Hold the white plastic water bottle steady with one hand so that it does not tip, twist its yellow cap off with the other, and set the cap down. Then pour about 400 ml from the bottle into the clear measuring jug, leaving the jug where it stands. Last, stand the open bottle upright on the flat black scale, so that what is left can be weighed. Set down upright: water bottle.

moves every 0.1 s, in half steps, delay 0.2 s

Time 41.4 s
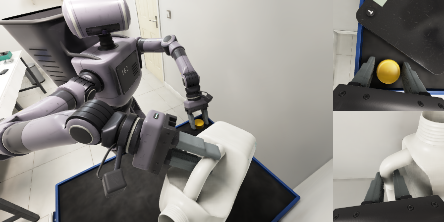C541 R519558286594529481466590474024e400566309 L532633371518589458408500461058e503570463

L497492501
L497482503
L497464507
L497448512
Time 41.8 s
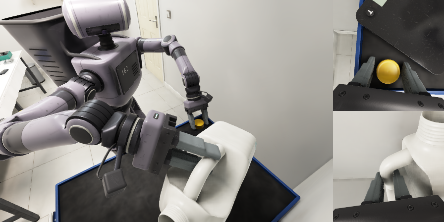C541 R519558286594529481466590474024e400566309 L532632370517589458408500461058e503569463

L494438519
L490434528
L485438548
L479448567
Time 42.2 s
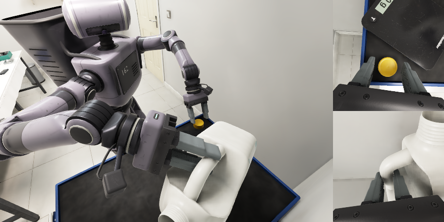C541 R519558286594529481466590474024e400566309 L531623373518589457408500461058e503564466

L473454586e508436586
L468460597e503440597
L467462604
L467464605
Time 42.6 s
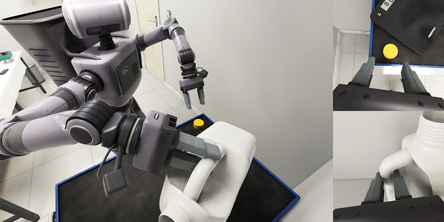C541 R519558286594529481466590473024e400566309 L527611386518589457408500461058e505551480

L467464604
L467464605
L467464604
L468464602
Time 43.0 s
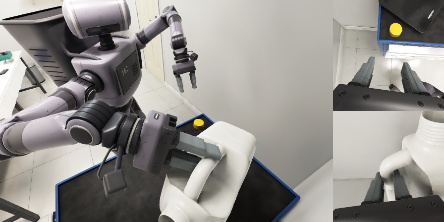C541 R519558286594529481466590473024e400566309 L520602410518588457408500461058e503541508

L470468594
L473472580e470498578
L481480557e476498555
L488488536
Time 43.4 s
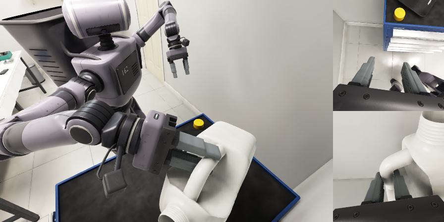C541 R519558286594529481466590473024e400566309 L514596428518588457408500461058e499540524

L492494518
L497498507
hold
hold
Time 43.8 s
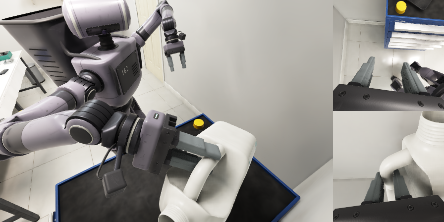C541 R519558286594529481466590474024e400566309 L511593437518589458408500461058e495540532

hold
hold
R497488503505500493500
R495488502506500492500
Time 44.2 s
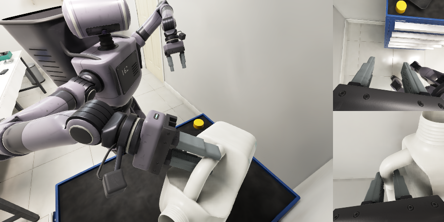C541 R519558286594529481466590474024e400566309 L511593437518589458408500461058e495540532

R491486500509500489500
R490484498512502488500
R488482497515502485500
R487482494516502483500
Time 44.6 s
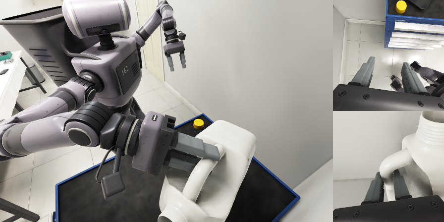C541 R518558286594528482468592477024e399567309 L511593437518589458408500461058e495540532

R486484492517500481500
R485484489517500481500
R485486489517500481500
R485484489517500481500
